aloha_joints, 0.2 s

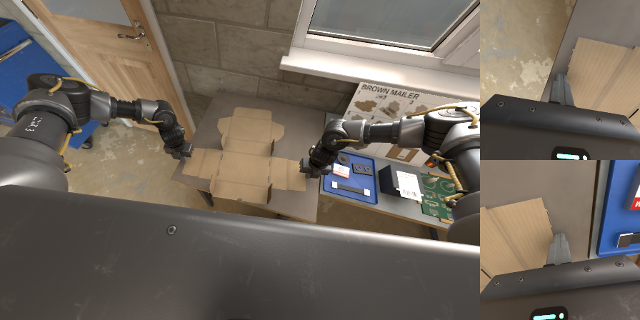R joints 75 30 -120 97 -58 -19 -23, 444 -263 13, 0 -7 -100, -2 -100 7, 0. L joints 74 38 -117 94 -57 -17 -36, 457 323 13, 0 7 -100, -2 -100 -7, 0. Torso joints 820. Base. Camera 112 8 726, 46 6 -88, 13 -99 0
[1.292, 0.661, -2.037, 1.633, -1.001, -0.298, -0.636, 0.00, 1.313, 0.527, -2.091, 1.690, -1.012, -0.325, -0.400, 0.00, 0.820, 0.000, 0.000, 0.000]

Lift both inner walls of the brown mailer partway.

[1.290, 0.655, -2.035, 1.633, -1.002, -0.300, -0.630, 0.00, 1.311, 0.519, -2.088, 1.689, -1.014, -0.326, -0.394, 0.00, 0.819, 0.000, 0.000, 0.000]
